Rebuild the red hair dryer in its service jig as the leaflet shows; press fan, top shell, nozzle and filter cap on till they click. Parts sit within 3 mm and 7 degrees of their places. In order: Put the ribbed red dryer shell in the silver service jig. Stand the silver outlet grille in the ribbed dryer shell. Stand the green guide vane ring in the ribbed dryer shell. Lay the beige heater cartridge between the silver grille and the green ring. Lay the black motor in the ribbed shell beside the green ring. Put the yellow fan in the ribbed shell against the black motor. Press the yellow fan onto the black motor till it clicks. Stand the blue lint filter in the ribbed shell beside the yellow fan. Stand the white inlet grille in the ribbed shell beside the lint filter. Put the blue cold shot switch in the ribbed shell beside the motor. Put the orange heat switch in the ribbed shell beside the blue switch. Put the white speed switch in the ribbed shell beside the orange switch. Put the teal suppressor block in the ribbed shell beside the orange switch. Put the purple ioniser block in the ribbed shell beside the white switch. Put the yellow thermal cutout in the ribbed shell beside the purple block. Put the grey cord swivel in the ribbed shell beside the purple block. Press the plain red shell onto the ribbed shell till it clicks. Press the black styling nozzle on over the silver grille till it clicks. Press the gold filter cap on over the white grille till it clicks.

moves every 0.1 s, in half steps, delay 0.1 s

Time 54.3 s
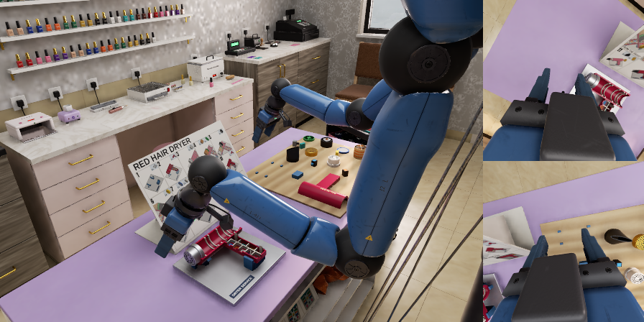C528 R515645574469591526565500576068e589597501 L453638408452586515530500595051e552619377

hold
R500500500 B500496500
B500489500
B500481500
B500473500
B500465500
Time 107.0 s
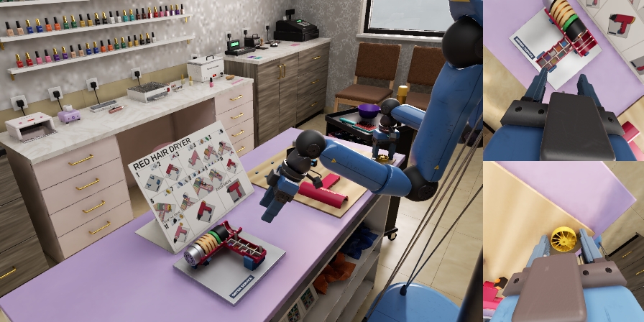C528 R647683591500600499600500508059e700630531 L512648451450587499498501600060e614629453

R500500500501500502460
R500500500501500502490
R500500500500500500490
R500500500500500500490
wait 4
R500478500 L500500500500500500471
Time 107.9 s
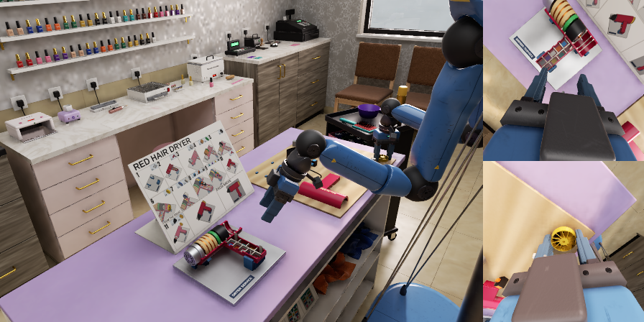C528 R647683591500600500600500508046e700630531 L512648451450587499498501600060e615629453

R497454497501500502500
R478430490503502507500
R457414475505504511500
R430414458500506515500
R409426446495510518500 L501498502502500499500
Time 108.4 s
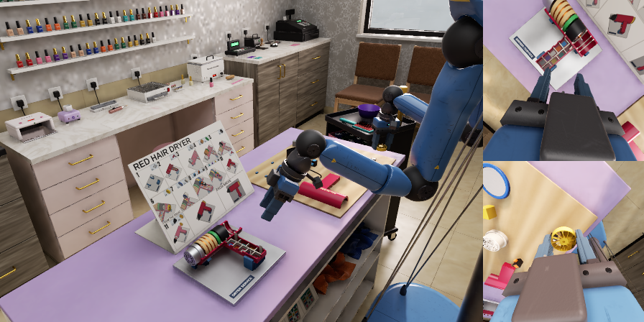C528 R640666587493600503600506506046e700630532 L512648451450587499498501600040e615629453

R396440436490510517500 L506486515507504497500
R390450432487510516500 L514474529513508494500
R387458429485510515500 L526472550522516491500
R388464426482510514500 L535474570532522488500
R388468426482510514500 L540478578538524486500
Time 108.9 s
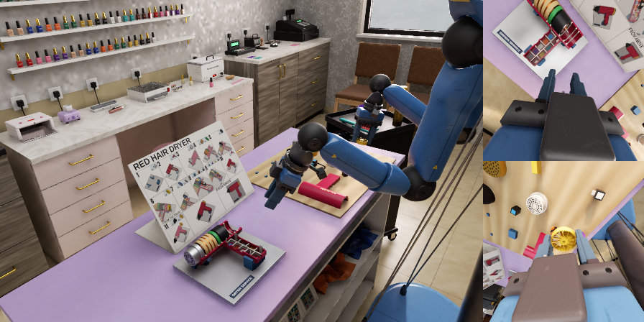C528 R612652569479598494598521495046e690630539 L516643459455588514507487599031e613629453

R386472427481510512500 L543484579539524483500
R383476426482512510500 L543488579539526483500
R383480426482512510500 L543490579539526483500
R382484424484512509500 L543490579539526483500
R385490425483510507500 L545492579537526484500
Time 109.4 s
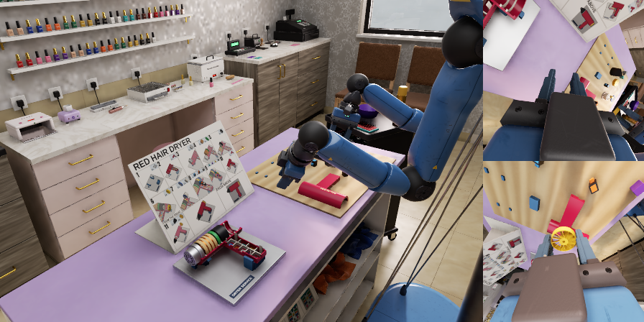C528 R581646549469593482594528481046e671627543 L528640481476582553524452585031e613629452

R391494429484510503500 L544494577538524486500
R400500434487512499500 L546494576539524485500
R421506447490510498500 L546496576539526483500
R445512463493506494500 L546498576539526483500
R470512480495504493500 L545502574539524483500
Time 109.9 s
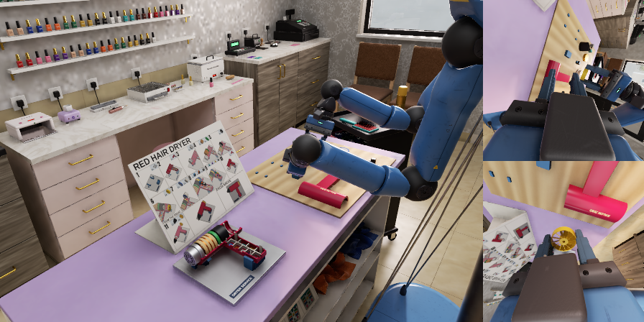C528 R555646532468591475592524470046e651619541 L540638502502560580531423556031e614629453

R488508492498502494500 L544506572537524484500
R497504499 L542518571532520488500
L534528568525514492500
L525526559513508494500
L516520548
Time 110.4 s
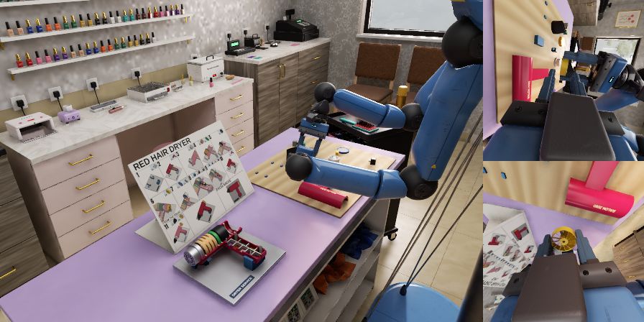C528 R552648531471592474593521468046e646616540 L550643521523534591529408527031e615629455

L511514535
L506510524
L503504512
L502500504
hold
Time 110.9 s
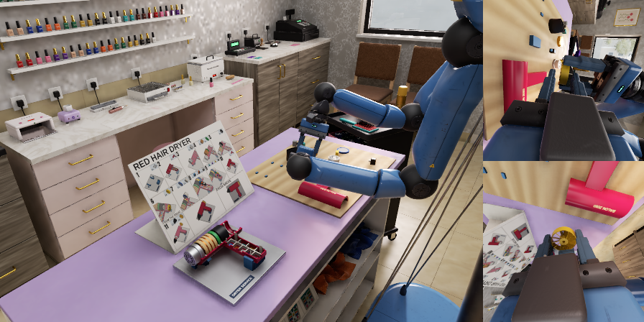C528 R552648531471592474593521468046e646616540 L552645528523534591529408526031e616629456

hold
L498500501502500499468
L499500503
L499498503
hold
hold
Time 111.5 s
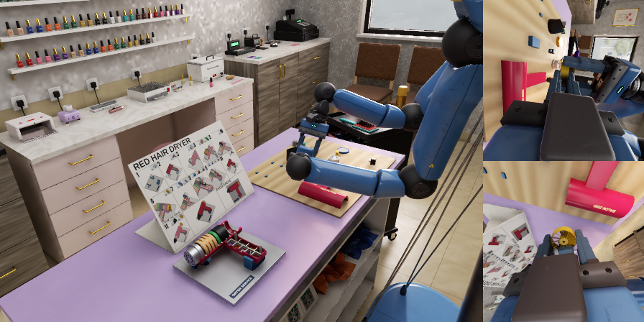C528 R552648531471592474593521468046e646616540 L552645529524533591529408526014e616629456

hold
hold
R502500499500500500514
hold
hold
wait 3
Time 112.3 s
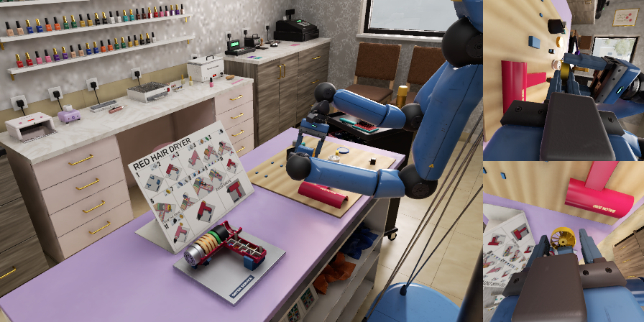C528 R552648531471592474593521468060e646616540 L552645529523533592529408526013e616629456

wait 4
R505480507 L496494480
R513460516503498501500 L487484460499502503500
R530450539510490509500 L465474443491502515500
R548452566521480517500 L439470435481504526500
R563468590531474517500 L417482425465504530500
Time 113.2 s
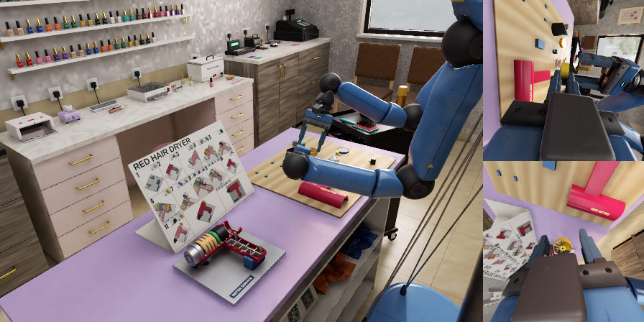C528 R557639537467592477593527475060e648617542 L546641519522539590536411529013e613629455

R572484606540470511500 L403496417453502531500
R575494614544468505500 L395506412445502528500
R576500615545468503500 L392512411443502525500
R576504615546468500500 L393516409442500523500
R578506615547468497500 L394520406440500522500
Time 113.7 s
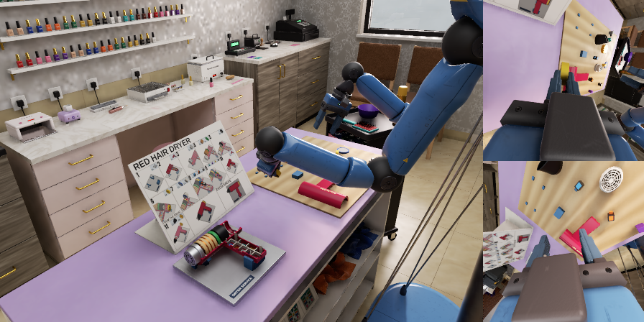C528 R577636566462593502592537514060e662624546 L519642496509578562556444561013e592623455

R580508614546468495500 L397522407439500520500
R580510614545468494500 L400524410443500518500
R578516615543468493500 L411528419449502513500
R575520614542468491500 L422534429455502506500
R571526604536470489500 L440538445463502501500
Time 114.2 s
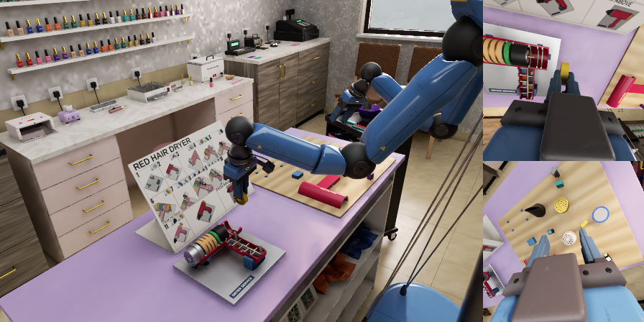C528 R598638597461588527582520554060e677628546 L493649472497599517562489578013e573613457

R566530592530472489500 L460542463473502498500
R552534569519478489500 L478540479484502498500
R534534544511486491500 L492532492494502496500
R518526523503492492500 L499522498
R508518508499498494500 L500514500
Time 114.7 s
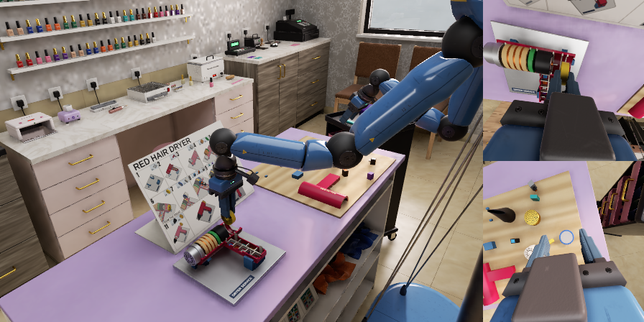C528 R611647616463586536570501572060e686629545 L486659465500600500563500578013e565606458

R502508504 L500508500
hold
hold
R502500499
hold
hold
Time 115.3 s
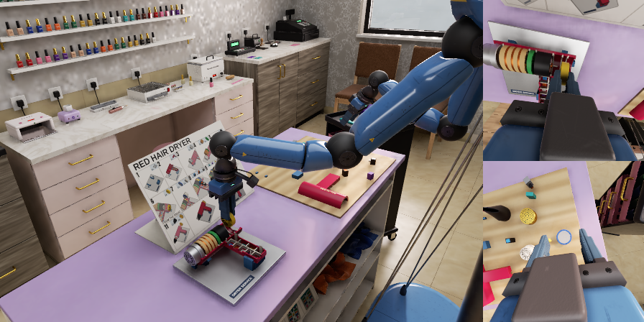C528 R612648617464587535570500572060e686629545 L485660465500600500563500578013e565606458

hold
L501506497
L502512495
L500518496
L498520496
L499522498498500501500
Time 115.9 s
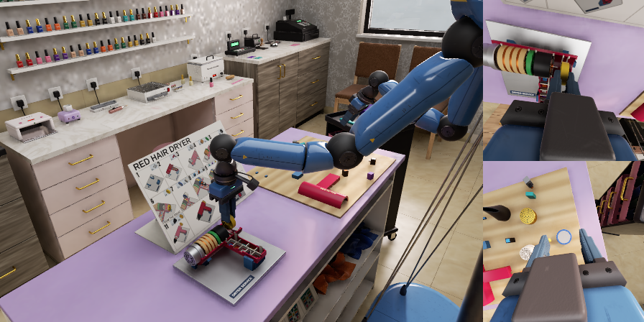C528 R612648617464587535570500572060e686629545 L485663464500600500563500578013e565606458

L500520500
L500516500
L499510498
hold
L499500498
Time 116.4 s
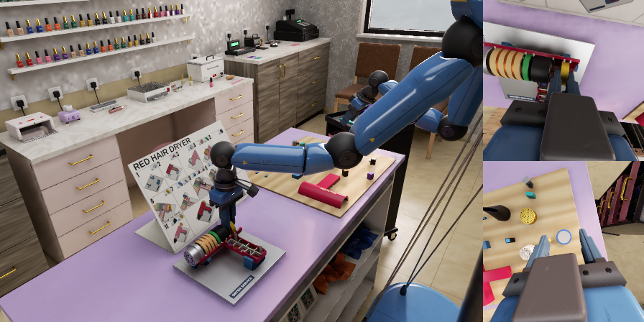C528 R612648617464587535570500572060e686629545 L485668464500600499563501578013e565606458

L497500497
L495500493
hold
L498500496
hold
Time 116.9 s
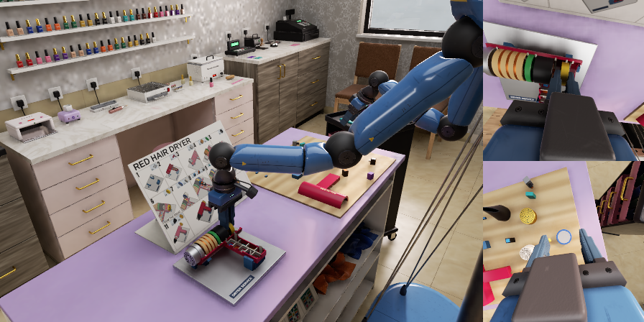C528 R612648617464587535570500572060e686629545 L484668463500600500563500578013e564605457

L499498498
hold
hold
L500500500500500500510
L500500500500500500504
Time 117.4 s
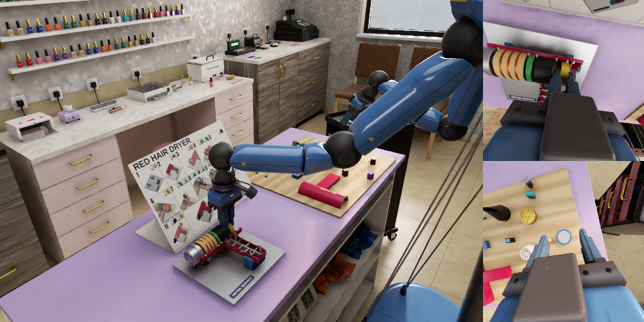C528 R612648617464587535570500572060e686629545 L484668462500600500563501578013e564605457

hold
L502498499
hold
hold
L500500500
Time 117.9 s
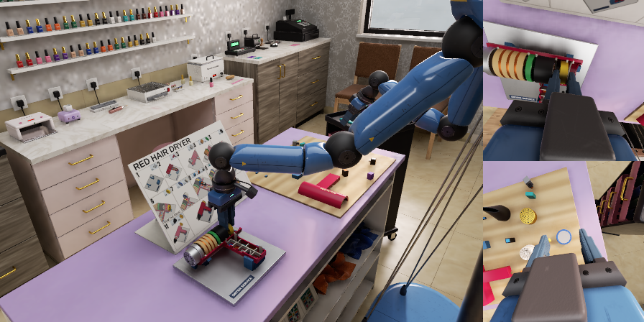C528 R612648617464587535570500572060e686629545 L484668462500600500563501578017e564605457

hold
hold
L500490500
L500482500
L500478500
L503478501
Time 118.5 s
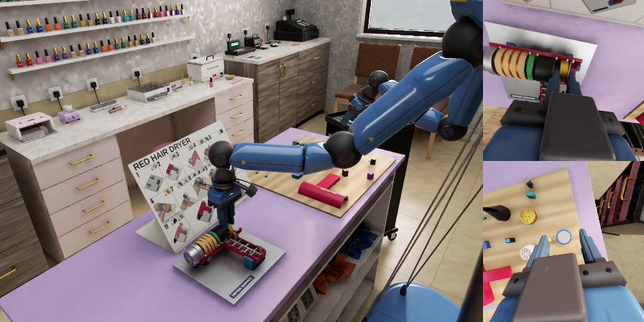C528 R612648617464587535570500572060e686629545 L484666462500600499563501578017e564605457

L507484512493500505500
L516492522487500510500
L522500530489500509500
L525506533
L518520523
